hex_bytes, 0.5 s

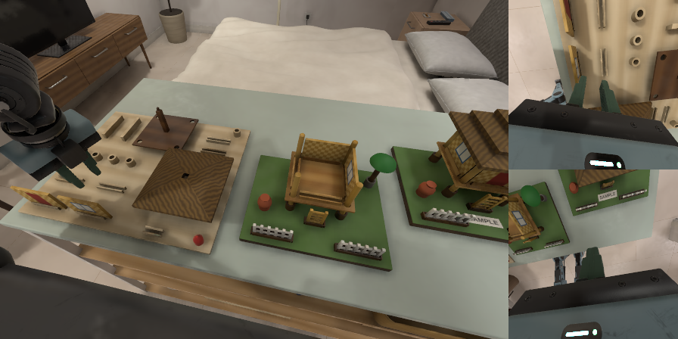R 403 179 146, 1 100 0, 98 -1 -21, 0. L -333 347 265, -13 99 8, 51 0 86, 26. Base. Head 12 51. Camera 458, 0 78 63, 100 0 0

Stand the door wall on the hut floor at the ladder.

800800800800800800FFCC8851A95888B8074C5C37800800800800800
